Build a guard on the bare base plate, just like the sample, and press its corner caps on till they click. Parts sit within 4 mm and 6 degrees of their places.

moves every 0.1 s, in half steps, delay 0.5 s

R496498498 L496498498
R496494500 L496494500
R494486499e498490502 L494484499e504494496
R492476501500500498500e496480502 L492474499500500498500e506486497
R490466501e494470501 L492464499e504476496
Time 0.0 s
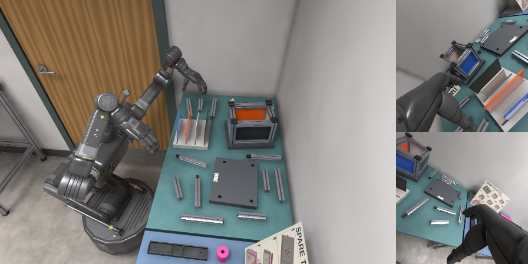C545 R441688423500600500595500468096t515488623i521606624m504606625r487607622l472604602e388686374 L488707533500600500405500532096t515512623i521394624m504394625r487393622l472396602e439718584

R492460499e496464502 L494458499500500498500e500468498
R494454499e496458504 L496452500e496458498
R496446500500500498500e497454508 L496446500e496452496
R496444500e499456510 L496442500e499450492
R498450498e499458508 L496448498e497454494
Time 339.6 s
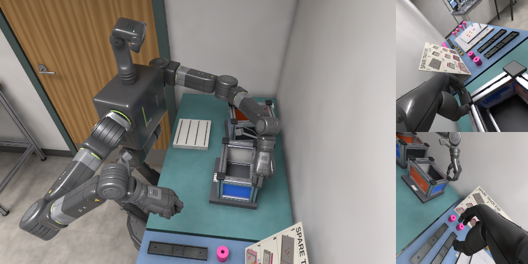C545 R469683348500600500599500511043t515518624i524575626m506576625r490540566l478539559e381677339 L551714397501600500517499599027t515474624i524432625m507432625r490457556l478458551e526671490

L498504502
hold
L498502504
L496502504
L496500504t504472490
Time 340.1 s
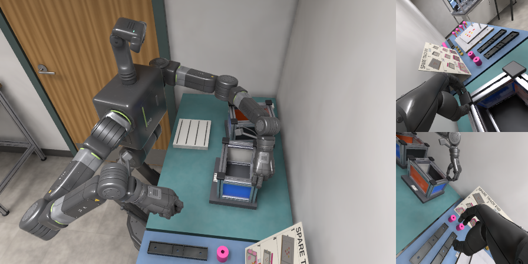C545 R469683348500600500599500511043t515518624i524575626m506576625r490540566l478539559e381677339 L551714397501600500517500599027t515474624i524432625m507432625r490457556l478458551e527671490

L495498506
L497500506
L498498504
L496498504
L495500506
L498502504
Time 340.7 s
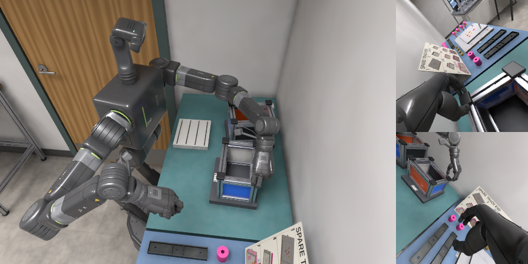C545 R469683348500600500599500511043t515518624i524575626m506576625r490540566l478539559e381677339 L551714397501600500517499599027t515474624i524432625m507432625r490457556l478458551e527671491

L500504504
hold
hold
hold
L500502504
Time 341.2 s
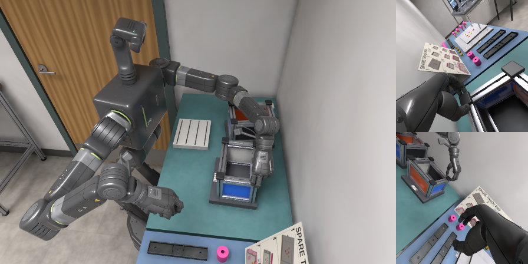C545 R469683348500600500599500511043t515518624i524575626m506576625r490540566l478539559e381677339 L551714397501600500517500599027t515474624i524432625m507432625r490457556l478458551e527671492

L499502506
L501500506
L501498508
L501500506
L501498506
hold
L502500504t505472491i497515495
L500502504
L500504504
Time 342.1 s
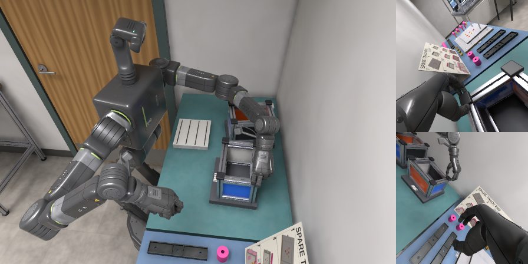C545 R469683348500600500599500511043t515518624i524575626m506576625r490540566l478539559e381677339 L551714398501600500517500599027t515474624i524432625m507432625r490457556l478458551e527671493

hold
L500504504
hold
L502502504t502472490
hold
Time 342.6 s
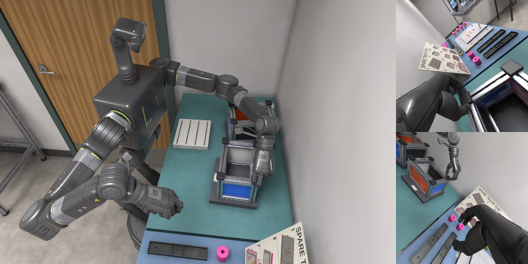C545 R469683348500600500599500511043t515518624i524575626m506576625r490540566l478539559e381677339 L551714398500600500517500599027t517474624i522432625m507432625r490457556l478458551e527671493

L504502504
L504498504
L504500504
L504500504
L504498504
Lt501473491i499515495
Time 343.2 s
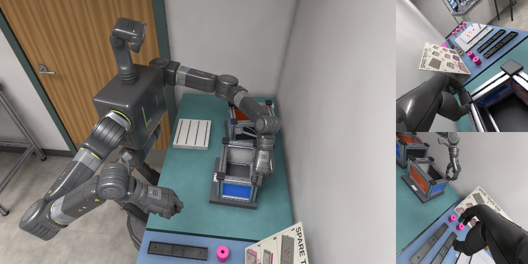C545 R469683348500600500599500511043t515518624i524575626m506576625r490540566l478539559e381677339 L551714398500600500517500599027t517474624i522432625m507432625r490457556l478458551e527671492

L502502502
hold
L500504504
hold
hold
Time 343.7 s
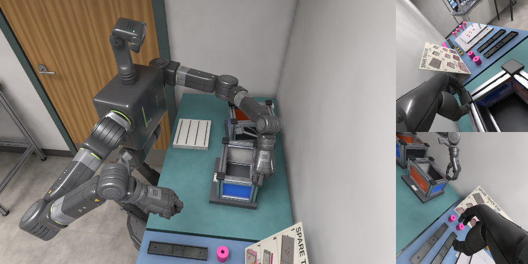C545 R469683348500600500599500511043t515518624i524575626m506576625r490540566l478539559e381677339 L552714398500600500517500599027t517474624i522432625m507432625r490457556l478458551e527671492

L504500500
L504502500
L502500500
L500498500
L500500500
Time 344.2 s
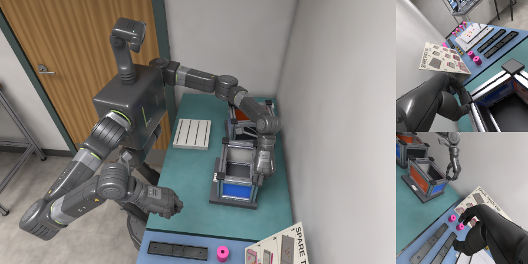C545 R469683348500600500599500511043t515518624i524575626m506576625r490540566l478539559e381677339 L552715398501600500517500599027t516474624i523432624m507432625r490457556l478458551e527671492

L500498498t500472491i499515496
L500498498
L500500498
L498502500
L500504504
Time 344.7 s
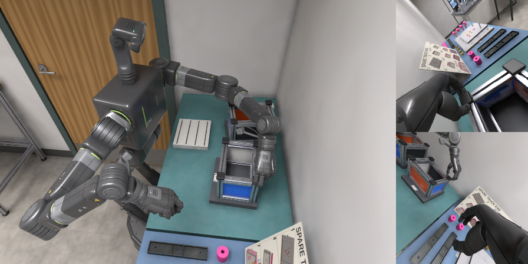C545 R469683348500600500599500511043t515518624i524575626m506576625r490540566l478539559e381677339 L553714398500600500517499599027t516474624i523432624m507432625r490457556l478458551e527671491

hold
L502504504t503472490i499513496
hold
L500502500
hold
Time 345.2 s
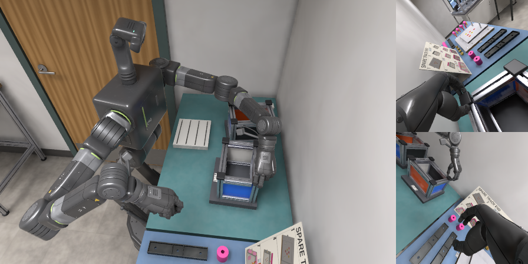C545 R469683348500600500599500511043t515518624i524575626m506576625r490540566l478539559e381677339 L552714397500600500517500599027t514475625i523433624m507432625r490457556l478458551e526671490

L500502500
L498500500
hold
L498498500t504472491
L498496500
